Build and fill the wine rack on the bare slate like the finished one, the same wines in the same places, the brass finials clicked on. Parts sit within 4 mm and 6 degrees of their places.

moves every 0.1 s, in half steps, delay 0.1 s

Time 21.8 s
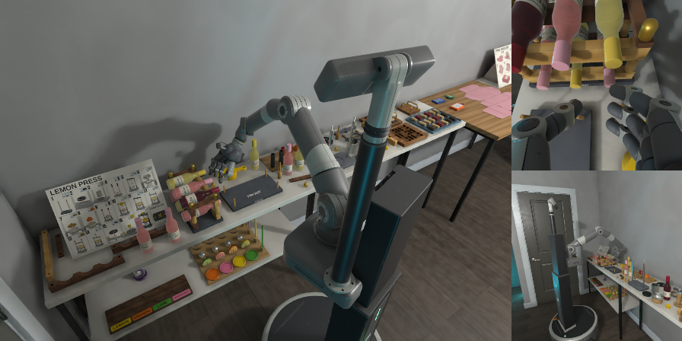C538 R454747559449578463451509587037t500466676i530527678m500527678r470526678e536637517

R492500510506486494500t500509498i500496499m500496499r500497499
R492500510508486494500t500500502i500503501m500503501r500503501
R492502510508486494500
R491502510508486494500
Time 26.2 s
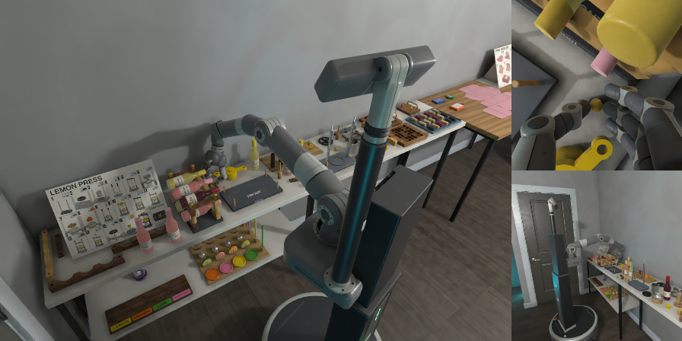C538 R444765569481596479410492544017t500479676i530519678m500519678r470524679e514659514

Rt500503499r500498499
Rt500507497i500497499m500496499r500496498
Rt500511496i500495498m500494498r500494498
R503502499t500509497
R503480499m500493497
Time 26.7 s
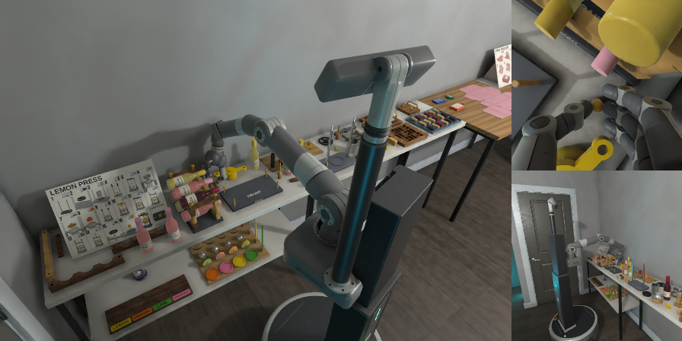C538 R444765569482596479410493544014t500482675i530515677m500519678r470520677e514659514

R503452499t500506498i500499500m500493498
R509424499500502500500t500503499i500500501m500494498r500500501
R520416496498508499500t500501500i500502501m500495499r500502501
R544430493498518499500t500499501i500503501
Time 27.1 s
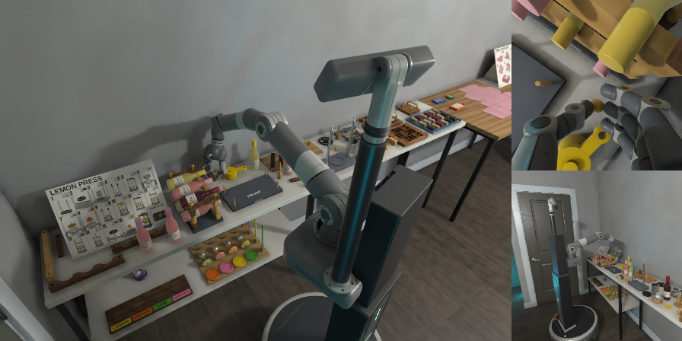C538 R446754569481596479411493545014t500483675i530514677m500520679r470518677e516652513

R569452487500528500500r500502500
R583464483500534500500
R587468484498536499500t500501499m500498499
R585474484498538499500t500498500i500502501m500501500r500498501
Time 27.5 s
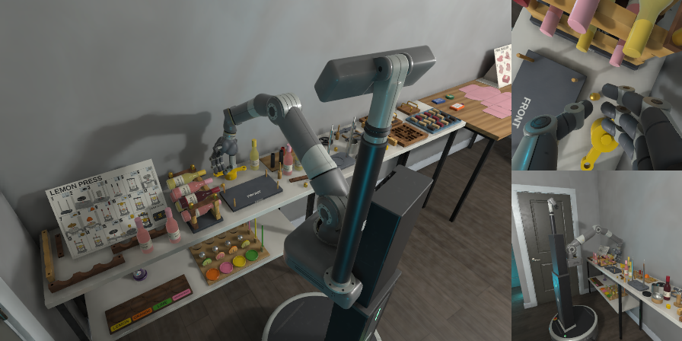C538 R463742566476596484426493567011t500482676i530516677m500516678r470520677e529627506

R586476482498538499500
R588478482498536499500
R587482484499536497500r500499500
R587488484499536497500
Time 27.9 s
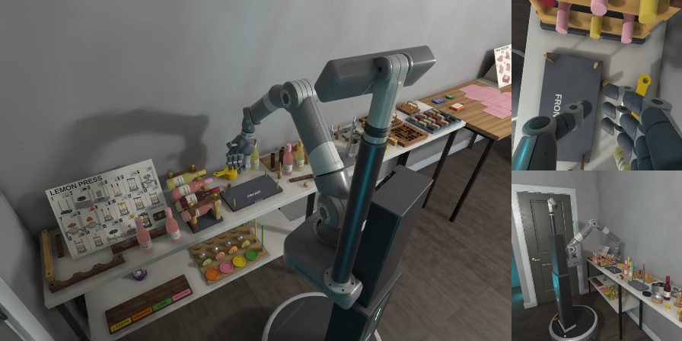C538 R480738562473596490445493583013t500481676i530518678m500517678r470518678e537616500

R588492482500536500500
R586498482500536500500
R587504484498536499500
R585510484498536499500
